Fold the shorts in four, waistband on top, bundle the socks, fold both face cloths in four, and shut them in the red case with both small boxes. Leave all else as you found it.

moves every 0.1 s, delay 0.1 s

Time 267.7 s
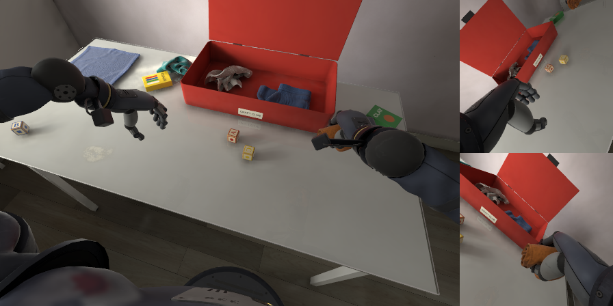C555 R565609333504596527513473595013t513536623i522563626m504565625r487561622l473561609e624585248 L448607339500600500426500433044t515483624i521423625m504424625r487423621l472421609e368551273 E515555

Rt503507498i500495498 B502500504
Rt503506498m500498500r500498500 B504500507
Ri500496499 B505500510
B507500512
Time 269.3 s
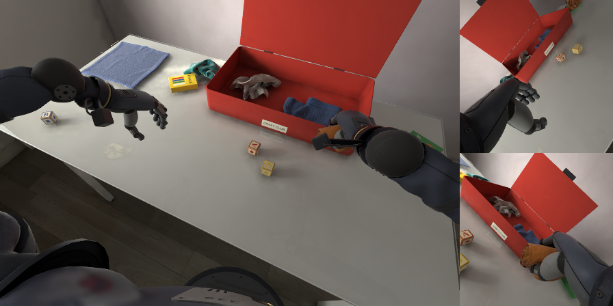C555 R565609333504596527513473595015t514534624i521563626m504564625r487559622l473561609e624585248 L448607339500600500426500433044t515483624i521423625m504424625r487423621l472421609e368551273 E515555

Rt501504499 B503500505
Rl499499500 B502500503
Rt501503499
Ri499498500 B502500503
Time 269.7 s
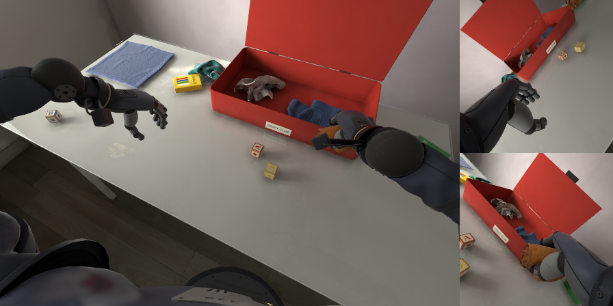C555 R565609333504596527513473595015t515534625i522563625m504564625r487559622l473560609e624585248 L448607339500600500426500433044t515483624i521423625m504424625r487423621l472421609e368551273 E515555

B503500506
Rt501504499i500497499 B505500509
Ri500497499 B507500511
Rt500503499 B508500514
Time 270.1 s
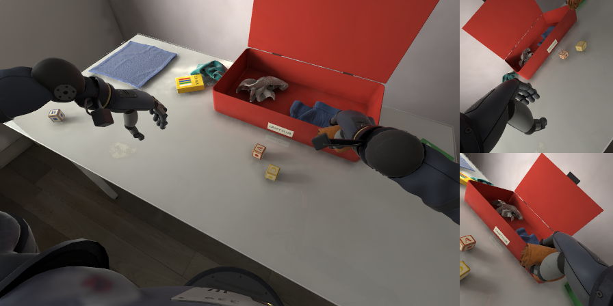C555 R565609333504596527513472595015t515533624i521563626m504564625r487559622l472560609e624585249 L448607339500600500426500433044t515483624i521423625m504424625r487423621l472421609e368551274 E515555

B509500516
Rt500504500 B509500517
Rt501505499i500497499 B510500517
Rt501506498 B510500517
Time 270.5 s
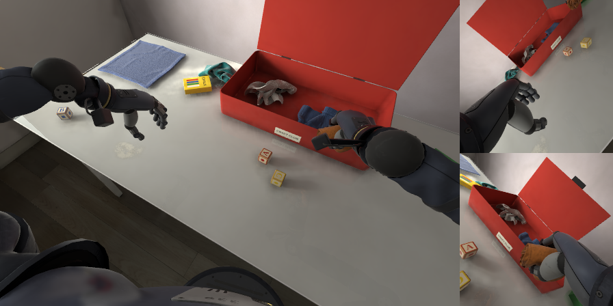C555 R565609333504596527513473595016t515533624i521563626m504564625r487559622l472560609e624585248 L448607339500600500426500433044t515483624i521423625m504424625r487423621l472421609e368551274 E515555

Rt501505499 B509500515
Rt500503500 B508500514
Rt500504499 B507500512
B505500510
